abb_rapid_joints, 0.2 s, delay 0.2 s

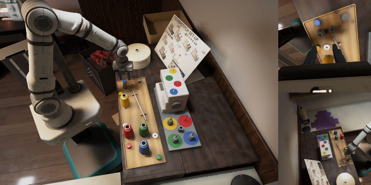R joints -88 19 121 0 40 -54, 77 431 993, 0 0 -100, 62 78 0, 42. Torso joints 537. Base. Camera 720 135 1762, -52 31 -80, 57 82 -5
MoveAbsJ [-87.5,18.6,121.3,0.4,40.0,-54.3], vmax, fine, tool0;
g_MoveTo 41.7;
Set_torso [537.3];
Set_base [0.0,0.0,0.0];

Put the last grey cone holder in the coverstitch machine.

MoveAbsJ [-90.9,23.4,123.3,-0.3,32.9,-53.8], vmax, fine, tool0;
Set_base [-0.6,0.0,0.0];
